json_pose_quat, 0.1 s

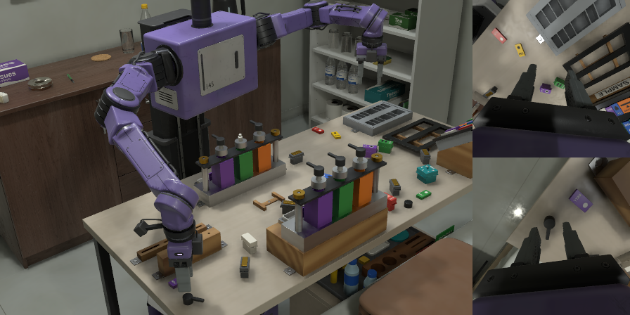R 555 -569 64, 0 1 -100, -68 73 1, 40. L 399 420 201, 0 0 -100, 84 54 0, 50. Base. Camera 1383 -1218 926, -62 62 -47, 72 69 -5
{"right": {"position": [0.555, -0.569, 0.064], "rotation": [0.001, 0.366, -0.930, -0.003], "gripper": 0.040}, "left": {"position": [0.399, 0.420, 0.201], "rotation": [0.001, -0.478, -0.879, -0.001], "gripper": 0.050}, "base": [0.000, 0.000, 0.000]}

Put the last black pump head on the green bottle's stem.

{"right": {"position": [0.556, -0.570, 0.062], "rotation": [0.000, 0.363, -0.932, 0.001]}, "left": {"position": [0.399, 0.421, 0.201]}}
